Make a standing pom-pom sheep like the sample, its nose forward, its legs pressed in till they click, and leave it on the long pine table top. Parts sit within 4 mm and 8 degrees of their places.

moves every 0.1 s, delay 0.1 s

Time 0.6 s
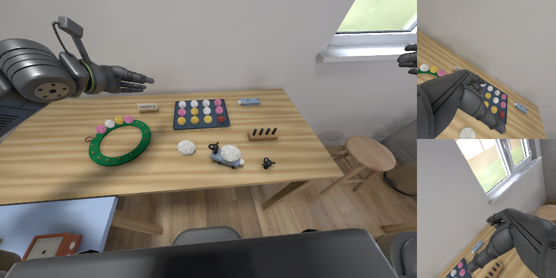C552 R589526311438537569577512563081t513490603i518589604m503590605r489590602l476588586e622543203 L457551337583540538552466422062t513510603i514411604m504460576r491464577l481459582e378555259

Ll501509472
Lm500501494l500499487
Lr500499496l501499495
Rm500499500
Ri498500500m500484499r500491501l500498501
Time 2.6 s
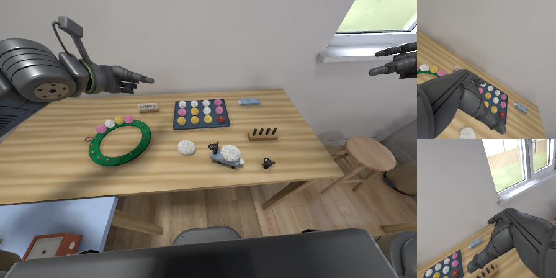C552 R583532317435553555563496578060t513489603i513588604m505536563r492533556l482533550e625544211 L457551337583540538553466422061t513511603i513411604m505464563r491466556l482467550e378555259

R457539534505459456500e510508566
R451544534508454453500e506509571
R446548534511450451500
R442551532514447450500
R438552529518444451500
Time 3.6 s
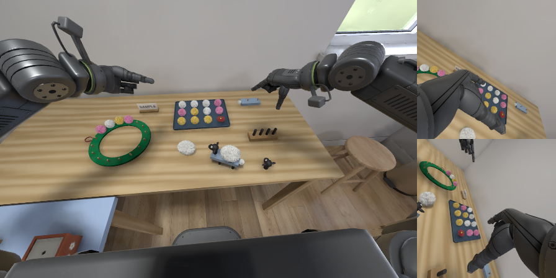C552 R542571340492594534415476548060t513489603i513588604m505536563r492533556l482533550e621552268 L457552336583540539553466422061t513511603i513411604m505464563r491466556l482467550e378555259

R449533506521457474500e472505545
R457527503518464479500e474504537
R467520501514471484500
R477513499510480490500
R487507499506488494500
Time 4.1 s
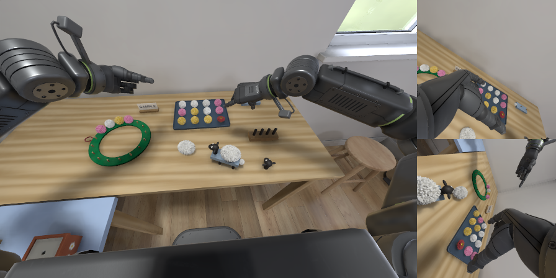C552 R526581342498585552400498499060t513489603i513588604m505536563r492533556l482533550e612553282 L458551336583540539553466422061t513511603i513411604m505464563r491466556l482467550e378555259

hold
hold
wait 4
R501499498
hold
hold
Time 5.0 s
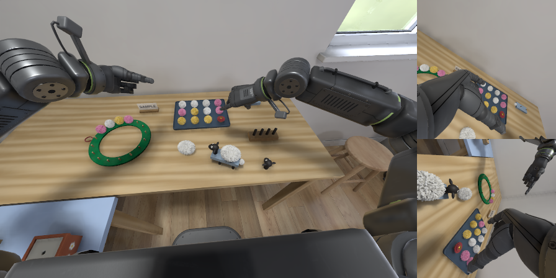C552 R525582342497584554400500494060t513489603i513588604m505536563r492533556l482533550e611553283 L458551336583540538552466422061t513511603i513411604m505464563r491466556l482467550e378555259

hold
R500499499
B502499495
B506496484
B512492468
B518488454
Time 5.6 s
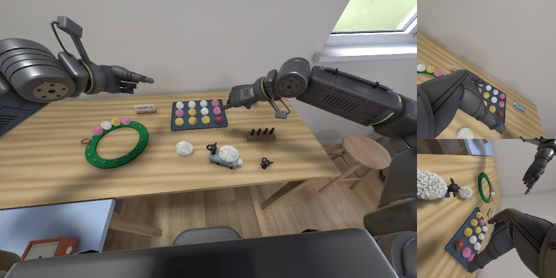C552 R525582342497584554400500494060t513489603i513588604m505536563r492533556l482533550e611553285 L458551337583540539552466422061t513511603i513411604m505464563r491466556l482467550e378555258

B523485442
L502500500 B526482433
B527481426
B528480424
B528480425
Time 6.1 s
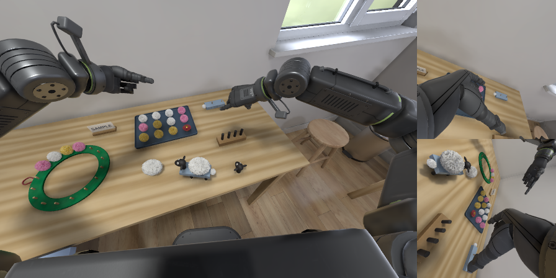C552 R525582342497584554400500494060t513489603i513588604m505536563r492533556l482533550e612553283 L457552336583540538552466422061t513511603i513411604m505464563r491466556l482467550e378555258

B526481430
B523484437
B519487448
B515491461
B509494477
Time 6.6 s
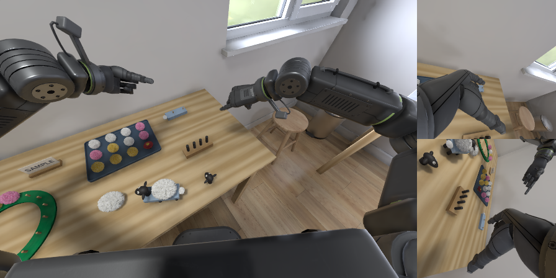C552 R524582342497584554400500494060t513489603i513588604m505536563r492533556l482533550e611553283 L457551336583540538553466422061t513511603i513411604m505464563r491466556l482467550e377554258

hold
hold
hold
hold
hold
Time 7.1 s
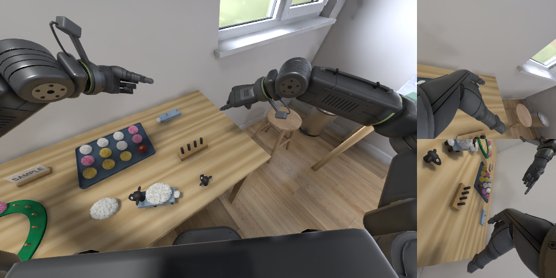C552 R525582342497584554400500494060t513489603i513588604m505536563r492533556l482533550e612553284 L457551336583540539552466422061t513511603i513411604m505464563r491466556l482467550e378555259

hold
hold
hold
hold
hold
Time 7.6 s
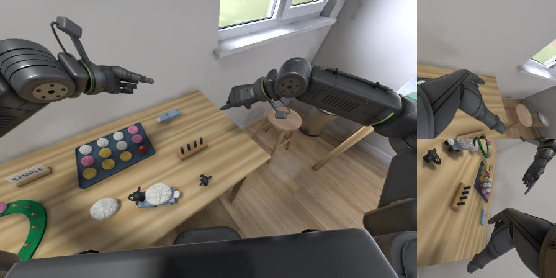C552 R525582342497584554400500494060t513489603i513588604m505536563r492533556l482533550e612553283 L457551336583540538552466422061t513511603i513411604m505464563r491466556l482467550e378555258

L501507505499501503500t500499500i500501500
L501515512498501507500t500494501i500506501
L501527523497502513500t500491501i500509501
L502538532495503517500t500492501i500508501
L502546540494503521500t500494500i500507500
L502551543494504523500t500495500
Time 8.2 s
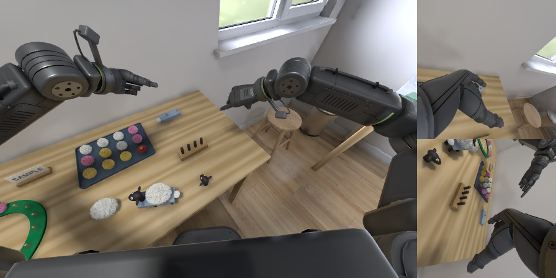C552 R525582342497584554400500494060t513489603i513588604m505536563r492533556l482533550e611553283 L457560344578552535555470422047t513501605i513421605m505464563r491466556l482467550e382557266

L503554545494504525500t500494501i500506501m500500499
L503555545494504526500t501478499i501521499m500500498r500500498l500500498e532508539
L503556546493504526500t500499500i499500500m501500500r500500499l500501500e535506539
L503556546493504526500m500500501e538506538
L503556546494504526500i499489500m500500501r500500501l500500501e542505538
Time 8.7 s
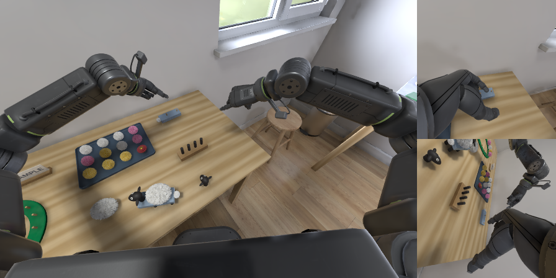C552 R525582342497584554400500494060t513489603i513588604m505536563r492533556l482533550e611553283 L458582361559577525558481421029t513490605i513432606m505464562r492466555l482467550e394560280

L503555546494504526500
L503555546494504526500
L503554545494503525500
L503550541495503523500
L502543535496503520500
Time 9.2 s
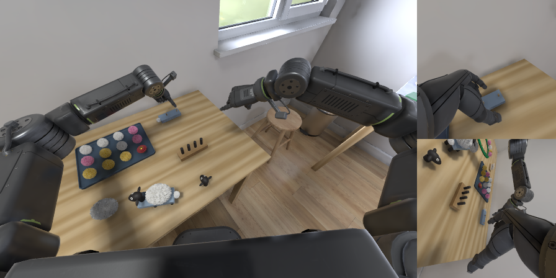C552 R525582342497584554400500494060t513489603i513588604m505536563r492533556l482533550e611553283 L458602377534593515558492419039t513496605i512425606m505464563r492466556l482467550e408562291

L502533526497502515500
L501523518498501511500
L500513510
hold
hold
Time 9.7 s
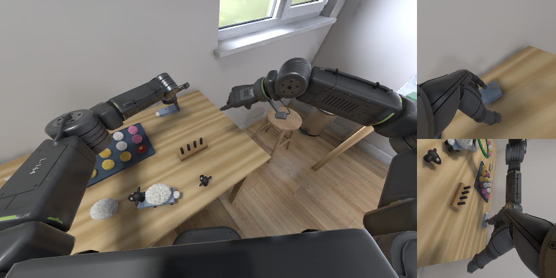C552 R525582342497584554400500494060t513489603i513588604m505536563r492533556l482533550e611553283 L458615387515598509556499417039t513496605i512425606m505464563r492466556l482467550e425565298

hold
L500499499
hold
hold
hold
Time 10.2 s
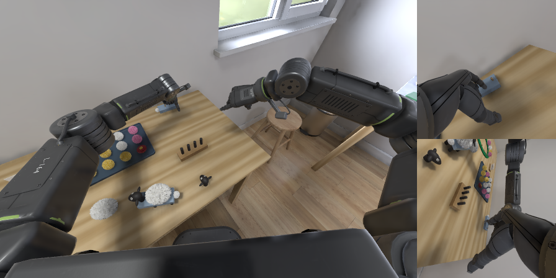C552 R525582342497584554400500494060t513489603i513588604m505536563r492533556l482533550e611553283 L458616388514598510556500417039t513496605i512425606m505464563r492466556l482467550e426566298

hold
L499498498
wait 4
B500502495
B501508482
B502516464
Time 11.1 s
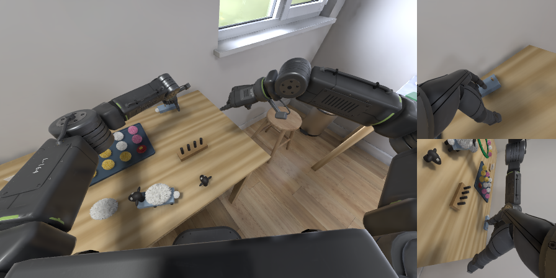C552 R525582342497584554400500494060t513489603i513588604m505536563r492533556l482533550e611553283 L458616388514598510556500417039t513496605i512425606m505464563r492466556l482467550e425565298

B504523447
B505526438
B505527437
B504524445
B503518458
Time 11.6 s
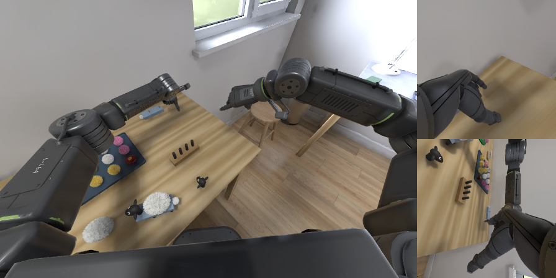C552 R525582342497584554400500494060t513489603i513588604m505536563r492533556l482533550e612553283 L458616388515598510556500417039t513496605i512425606m505464563r492466556l482467550e426565298

B502510477
hold
hold
hold
hold
